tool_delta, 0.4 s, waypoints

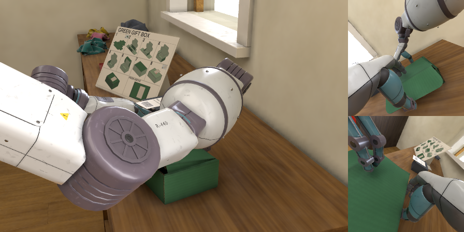R 63 476 932, 0 100 0, -41 0 91, 49, tips 23 23 154, 31 92 154, 6 93 155. L -109 424 839, 28 95 16, -82 32 -48, 94, tips 23 -3 154, 30 -118 155, 6 -118 155. Base. Camera 535, 0 38 93, 100 1 0

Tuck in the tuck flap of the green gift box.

R500500500500500500501t500500500i500500501 L500496489496500500505t498505499i500499500m500500500 B500500500
